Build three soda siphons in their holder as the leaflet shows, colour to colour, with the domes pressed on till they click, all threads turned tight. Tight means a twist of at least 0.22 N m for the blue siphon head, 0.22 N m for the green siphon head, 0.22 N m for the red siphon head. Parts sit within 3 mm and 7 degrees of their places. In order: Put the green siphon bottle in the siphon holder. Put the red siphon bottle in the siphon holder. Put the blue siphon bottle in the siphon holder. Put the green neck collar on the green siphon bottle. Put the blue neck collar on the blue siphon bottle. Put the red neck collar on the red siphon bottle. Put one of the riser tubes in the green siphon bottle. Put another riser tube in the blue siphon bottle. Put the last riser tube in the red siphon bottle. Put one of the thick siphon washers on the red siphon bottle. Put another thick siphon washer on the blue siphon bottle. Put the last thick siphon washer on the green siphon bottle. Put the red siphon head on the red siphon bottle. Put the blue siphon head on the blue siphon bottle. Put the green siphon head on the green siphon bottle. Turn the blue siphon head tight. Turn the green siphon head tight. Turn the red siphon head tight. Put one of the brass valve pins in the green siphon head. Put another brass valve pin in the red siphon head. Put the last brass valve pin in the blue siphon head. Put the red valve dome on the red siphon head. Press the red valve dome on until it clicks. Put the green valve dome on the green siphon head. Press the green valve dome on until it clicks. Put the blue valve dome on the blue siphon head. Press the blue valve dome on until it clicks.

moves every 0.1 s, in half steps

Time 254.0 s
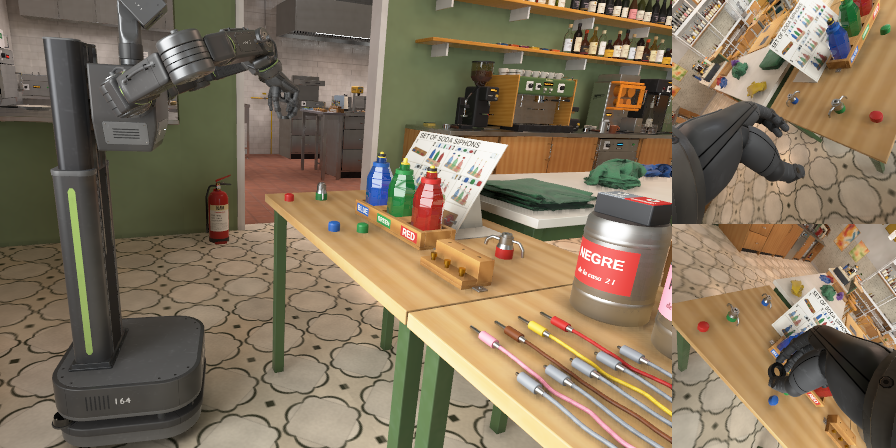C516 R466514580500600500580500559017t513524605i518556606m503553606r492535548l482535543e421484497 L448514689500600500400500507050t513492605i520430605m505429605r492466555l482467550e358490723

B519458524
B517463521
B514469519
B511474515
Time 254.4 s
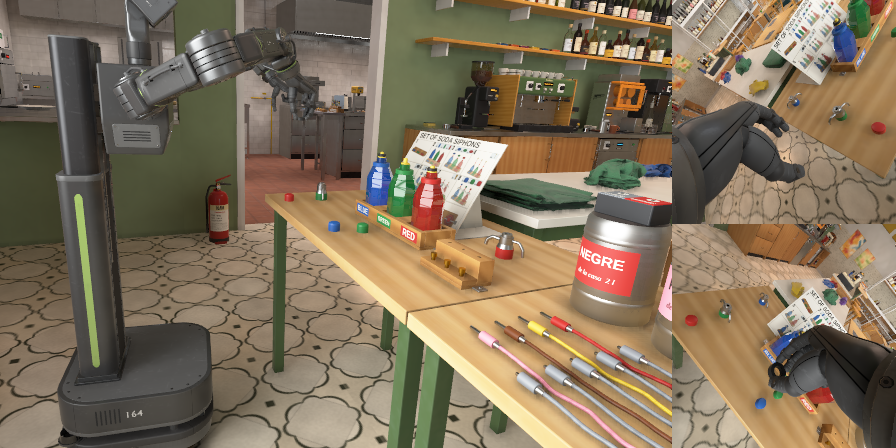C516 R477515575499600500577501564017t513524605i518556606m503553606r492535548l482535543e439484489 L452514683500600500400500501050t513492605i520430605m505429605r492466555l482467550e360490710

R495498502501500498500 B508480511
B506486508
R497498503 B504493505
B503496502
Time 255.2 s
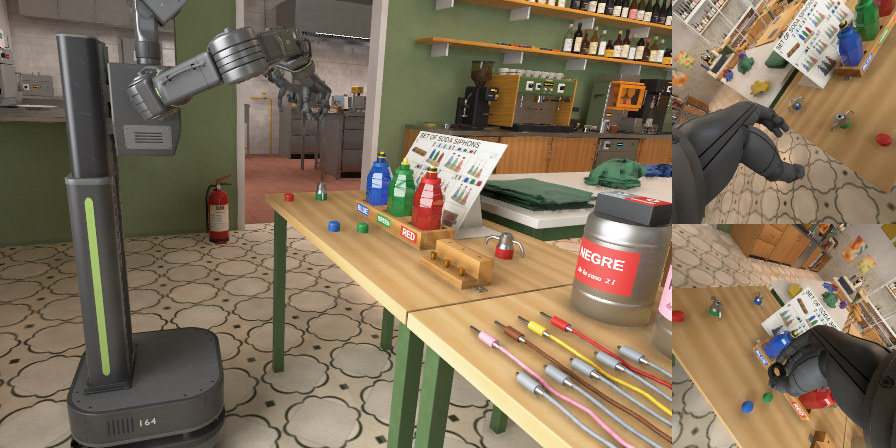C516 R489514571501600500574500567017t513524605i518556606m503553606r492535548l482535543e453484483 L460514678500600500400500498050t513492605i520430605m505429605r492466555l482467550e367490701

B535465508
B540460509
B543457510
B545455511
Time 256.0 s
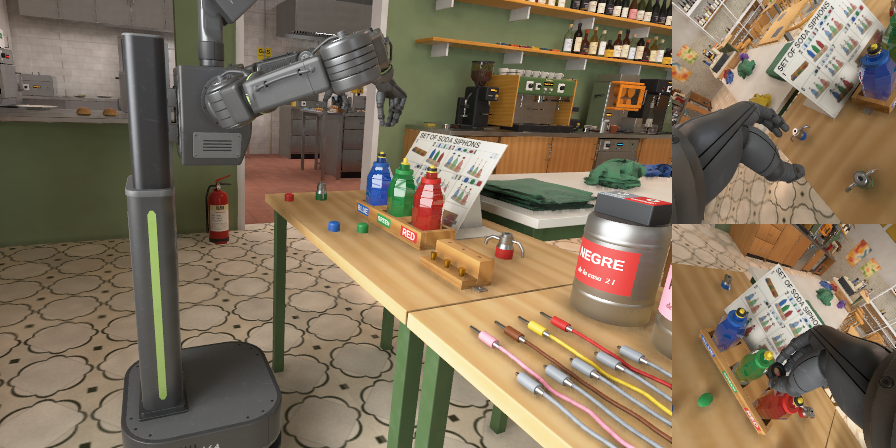C516 R538515556500600500570500571017t513524605i518556606m503553606r492535548l482535543e506484466 L503514660500600500400500492050t513492605i520430605m505429605r492466555l482467550e407490679

B540460509
B535465508
B528471507
B521478505
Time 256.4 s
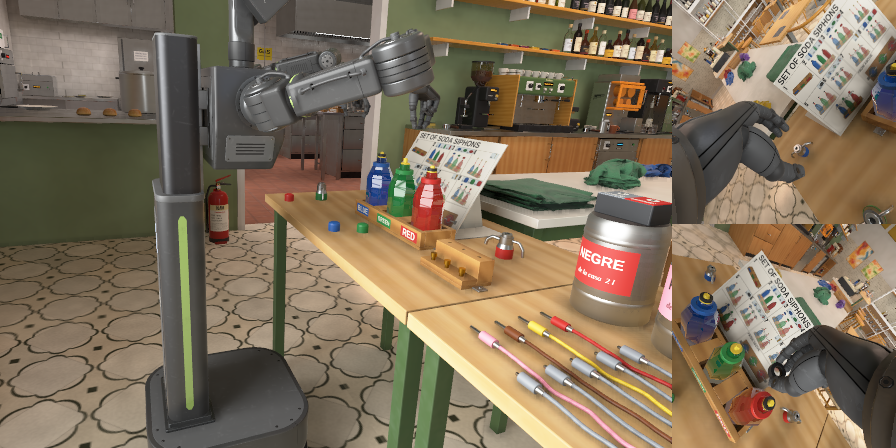C516 R557515551500600500569500573017t513524605i518556606m503553606r492535548l482535543e528484460 L519514654500600500401500489050t513492605i520430605m505429605r492466555l482467550e423490670

B515485503
B507493502
hold
hold
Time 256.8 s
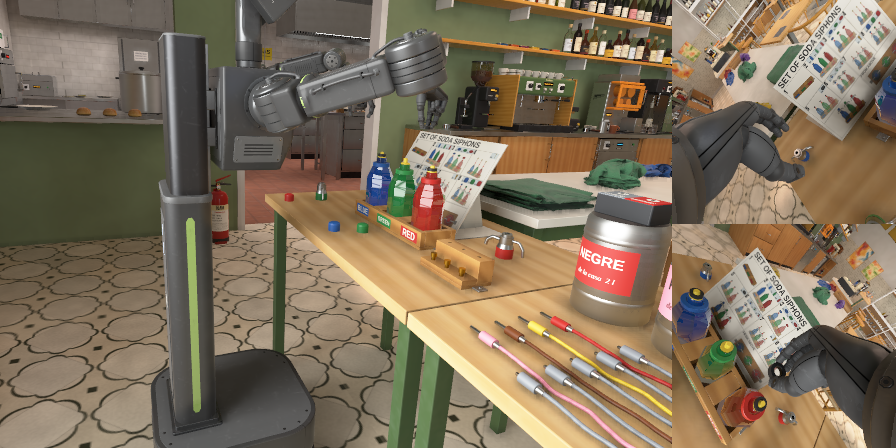C516 R560514550500600500568500573017t513524605i518556606m503553606r492535548l482535543e534484459 L522514654500600500401500489050t513492605i520430605m505429605r492466555l482467550e427490668

hold
hold
hold
hold
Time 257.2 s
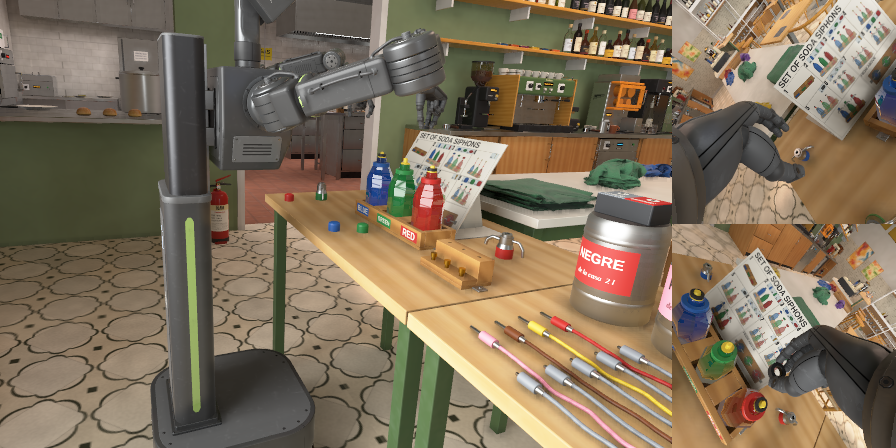C516 R560515550500600500568500573017t513524605i518556606m503553606r492535548l482535543e534484459 L522514654500600500401500489050t513492605i520430605m505429605r492466555l482467550e428490668

hold
hold
hold
hold
R495506509500498500500
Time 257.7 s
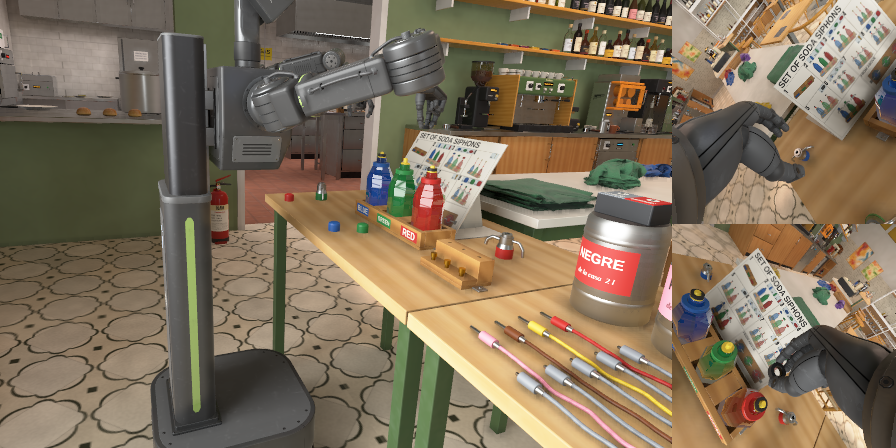C516 R559514550500600500568500573017t513524605i518556606m503553606r492535548l482535543e534484459 L522514654500600500401500489050t513492605i520430605m505429605r492466555l482467550e428490668

R488514523500496500500
R483528544500494500500
R479538559500490500500
R473546573500488500500
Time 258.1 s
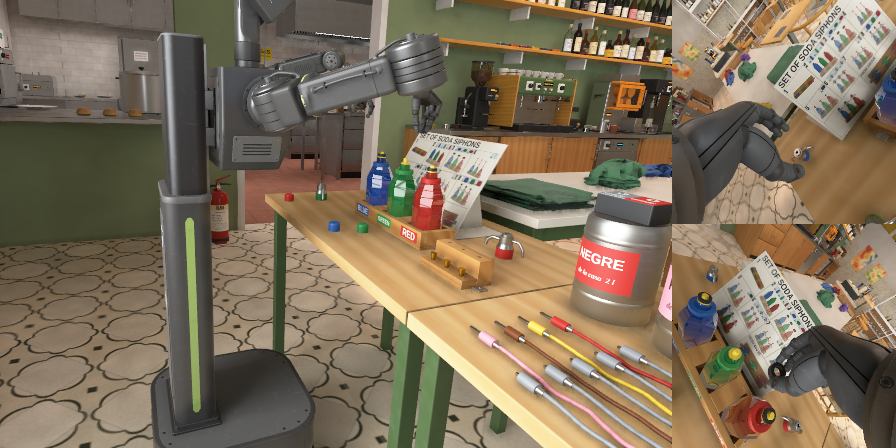C516 R558518555500600500566500575017t513524605i518556606m503553606r492535548l482535543e536484464 L522514654500600500401500489050t513492605i520430605m505429605r492466555l482467550e428490668

R472552579502488501500
R474556568503490499500e525510559
R479558551503492499500e519512546
R485552529
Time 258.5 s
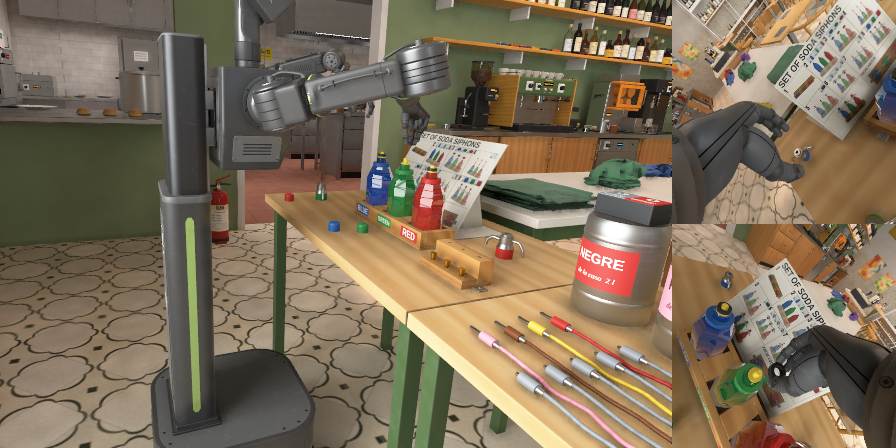C516 R553529570500600500560500580017t513524605i518556606m503553606r492535548l482535543e541486474 L522514654500600500401500489050t513492605i520430605m505429605r492466555l482467550e428490668

R493540512
R496522502500498500500
R498508499
hold
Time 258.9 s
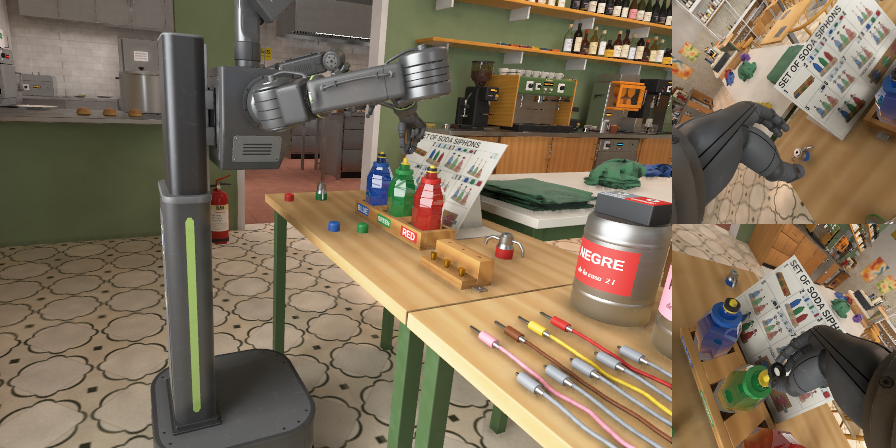C516 R552534571500600500559500581017t513524605i518556606m503553606r492535548l482535543e542488476 L522514654500600500401500489050t513492605i520430605m505429605r492466555l482467550e428490668

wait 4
R499500497
R500504496503500499500
R501506494504500500500
R500510496
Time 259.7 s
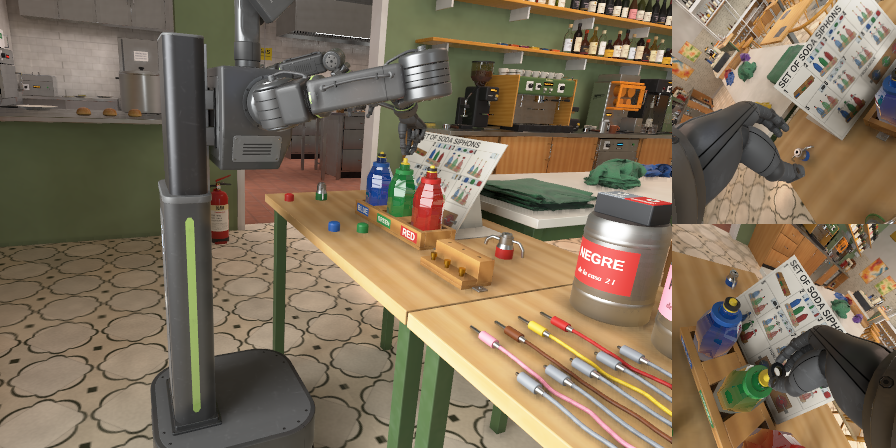C516 R553535571500600501559499581017t513524605i518556606m503553606r492535548l482535543e542489475 L522514654500600500401500489050t513492605i520430605m505429605r492466555l482467550e428490668

R498510496
R497512498
R498512499
R499512497
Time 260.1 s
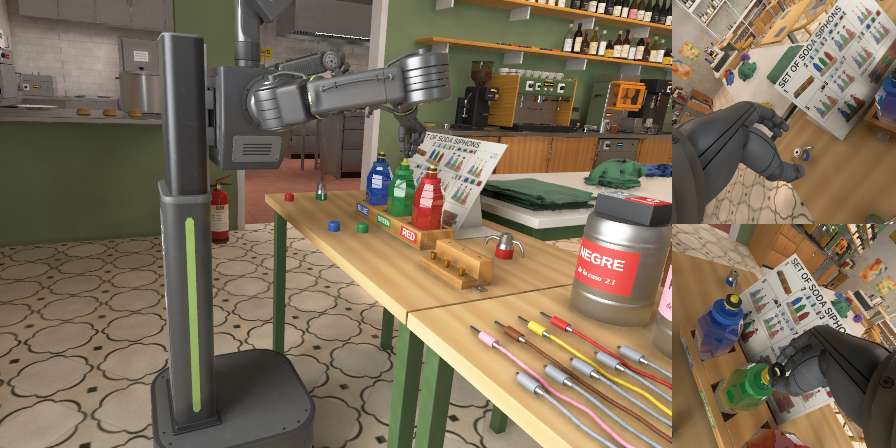C516 R552537571500600502559498581017t513524605i518556606m503553606r492535548l482535543e542490475 L522514654500600500401500489050t513492605i520430605m505429605r492466555l482467550e428490668

R499512497
R499512497
R498512499
R498510499
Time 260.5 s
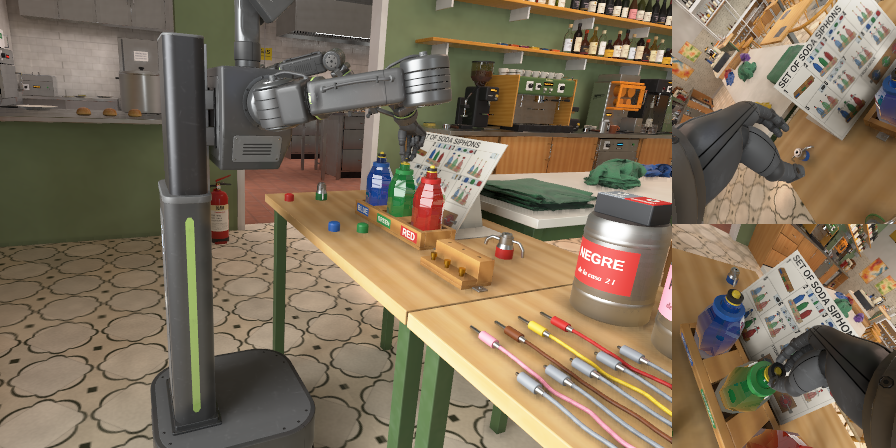C516 R553539571500600502559498581017t513524605i518556606m503553606r492535548l482535543e543491475 L522514654500600500401500489050t513492605i520430605m505429605r492466555l482467550e428490668

R498508499
hold
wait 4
R498500496
hold
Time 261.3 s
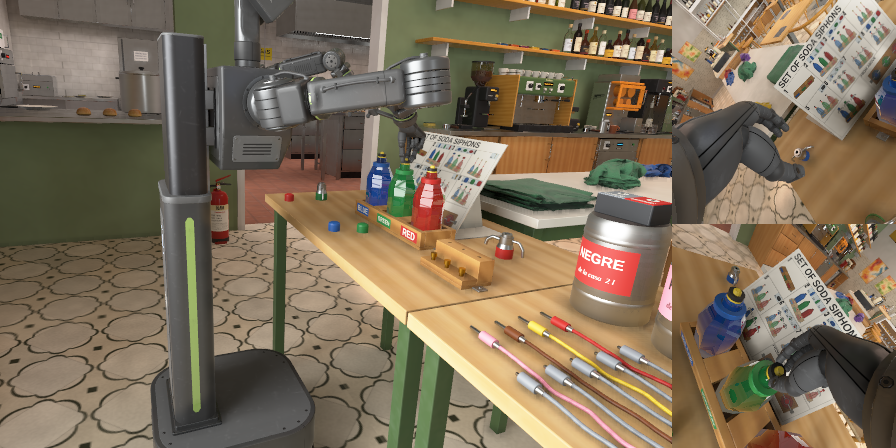C516 R553540571500600502559498581017t513524605i518556606m503553606r492535548l482535543e543492475 L522514654500600500401500489050t513492605i520430605m505429605r492466555l482467550e428490668

hold
hold
Rt499500499i500497499m501499499
Rt499500500i500499500m500499500
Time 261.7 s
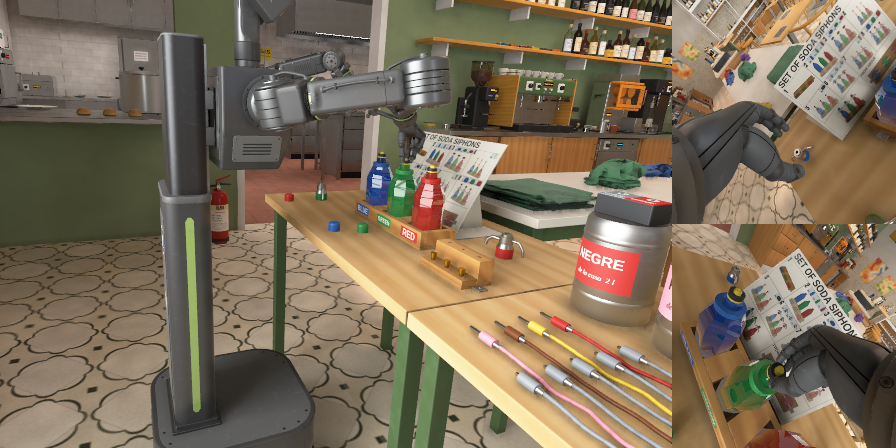C516 R552540571500600502559498581019t513523605i518555606m503553606r492535548l482535543e543492475 L522514654500600500401500489050t513492605i520430605m505429605r492466555l482467550e428490668

R498498499t501500500i500501500m500501500
R498496499t501500500i500502500
R498486499t500499500i500503500m500502500
R499472497t500498500i500503500m499503500
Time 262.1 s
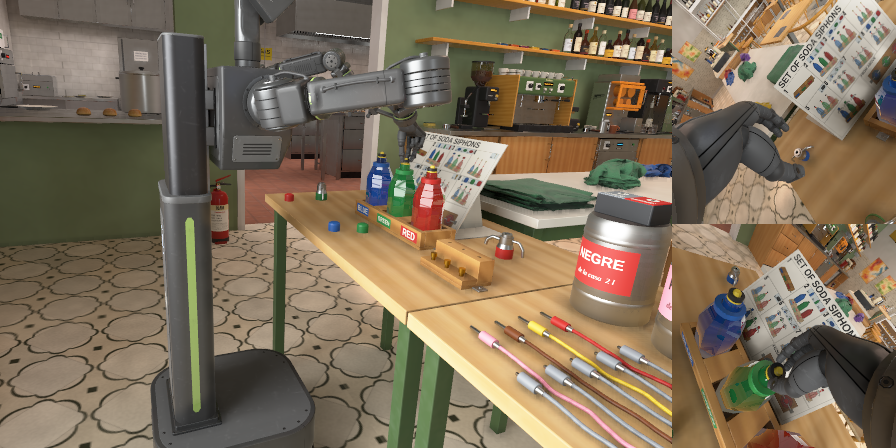C516 R552539571500600502559499581022t513522605i518558606m503554606r492535548l482535543e543491475 L522514654500600500401500489050t513492605i520430605m505429605r492466555l482467550e428490668

R499454497t500495500i500505500m499507500r500500501l500500501
R499440497t500493500i501507500m501510500r500500503l501498502
R498444499i501504499m502507499r500499503l500499504e493470500
R498454499m503503499r500499505l500499503
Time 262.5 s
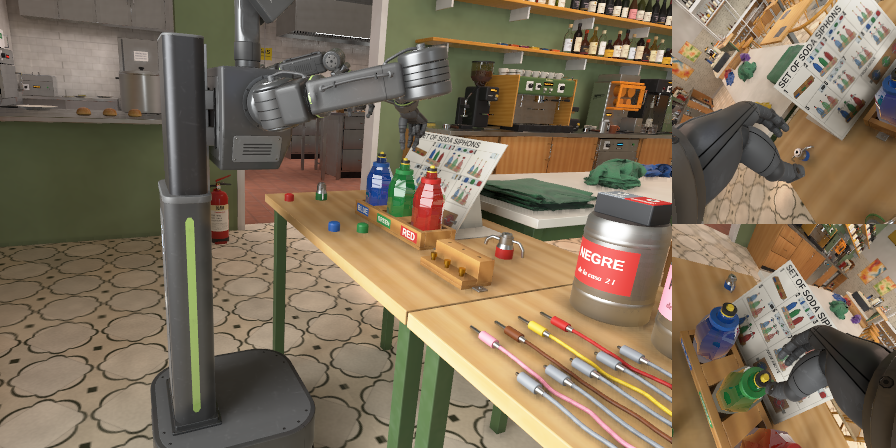C516 R552530571500600502559498581036t513515605i519564605m504564606r492534551l482533546e542488475 L522514654500600500401500489050t513492605i520430605m505429605r492466555l482467550e428490668

R498474499t499499499
Ri501500500r500501503l500500501
Rr500500502l500500501
Rl500500501
Rl500500501
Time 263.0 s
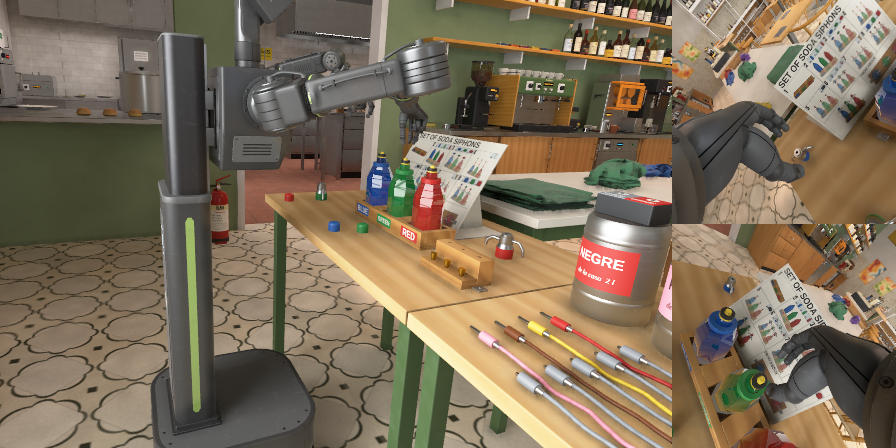C516 R553528571500600502559498581036t512515604i520564605m505563605r492533555l482533548e541486475 L522514654500600500401500489050t513492605i520430605m505429605r492466555l482467550e428490668

R498496496t500497501i500503501m500503500l501500502
R500482496500502500500t500491501i500509501m500509500
R505470491t500489500i500511500m500511500
R523470477500508500500l500500501
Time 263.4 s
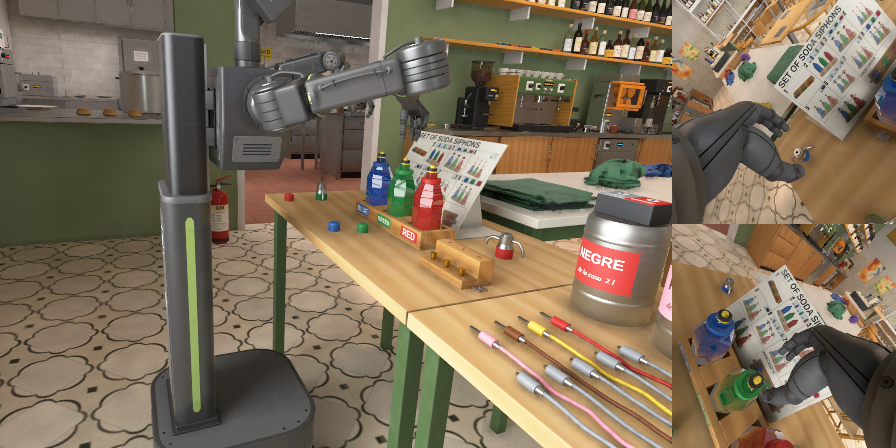C516 R553524570500600502560499580054t512506605i520573606m505573606r492533555l483533549e541485475 L522514654500600500401500489050t513492605i520430605m505429605r492466555l482467550e428490668

R543482458500516500500
R565506437500524500500i500501500
R581526422500530500500
R589538416498532499500e486526450
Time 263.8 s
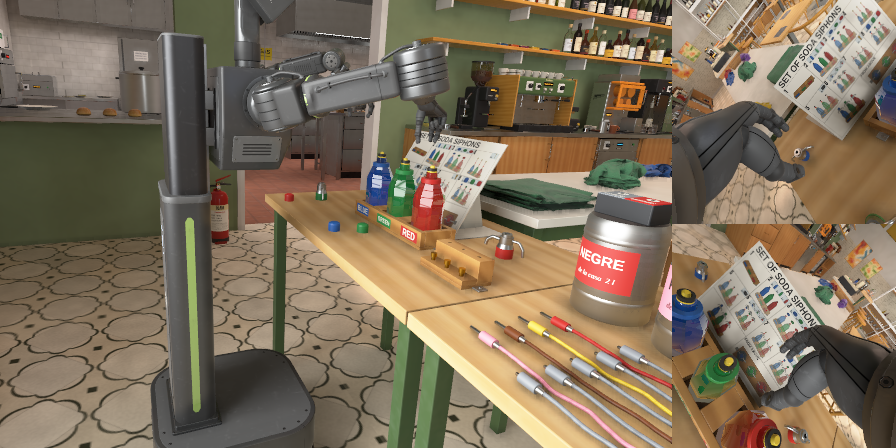C516 R565526559500600502571499570059t512503604i520575606m505575605r492533555l482533550e539487468 L522514654500600500401500489050t513492605i520430605m505429605r492466555l482467550e428490668

R592540415498532499500e485526454
R592540415498532499500e486522461
R590542414498532499500
R590542414498534499500
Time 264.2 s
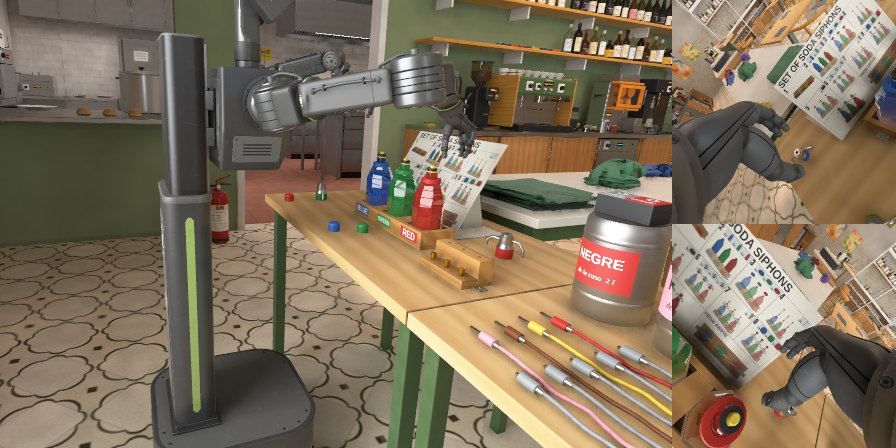C516 R582534544500600501584499555059t512503604i520575606m505575605r492533555l482533550e536491460 L522514654500600500401500489050t513492605i520430605m505429605r492466555l482467550e428490668

R590542414498534499500
R592542415498532499500
R590544414498532499500
R585554420498530499500e503518499
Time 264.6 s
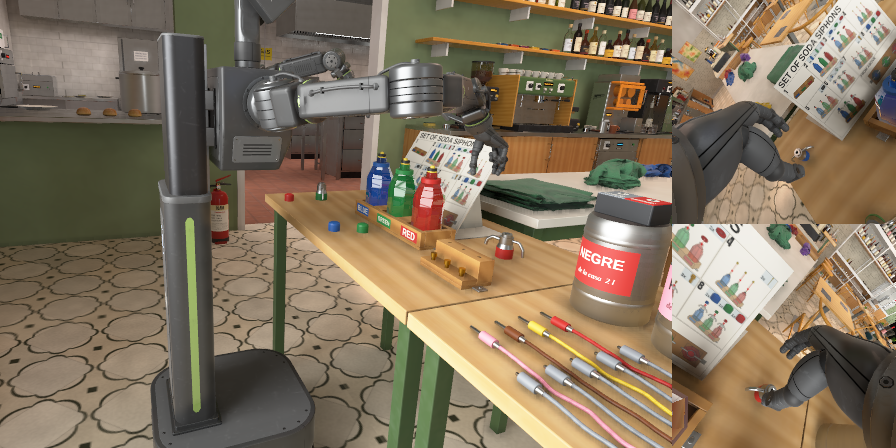C516 R599541529500600501593500537059t512503604i520575606m505575605r492533555l482533550e535496457 L522514654500600500401500489050t513492605i520430605m505429605r492466555l482467550e428490668

R578564428498528499500e506518506
R562576442498524499500e508522510
R547582456498518499500e511526513
R531588472499512497500
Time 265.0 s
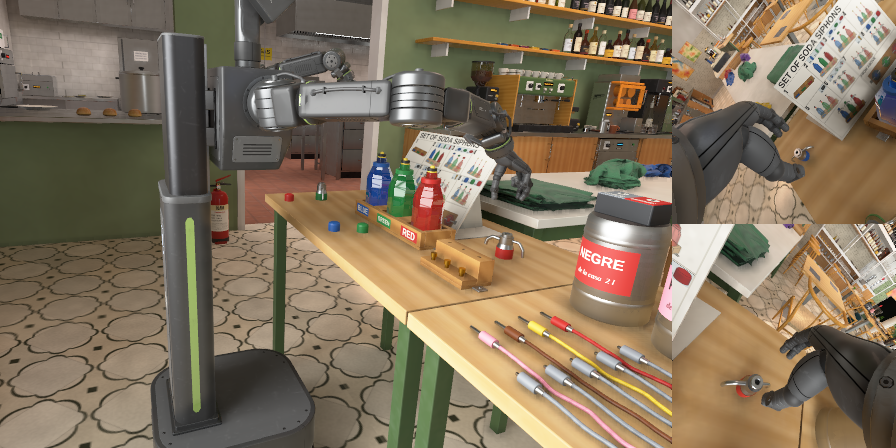C516 R610555519499600500597501524059t512503604i520575606m505575605r492533555l482533550e536500457 L522514654500600500401500489050t513492605i520430605m505429605r492466555l482467550e428490668

R517588482
R508576491501504498500
R502560497
R498536499
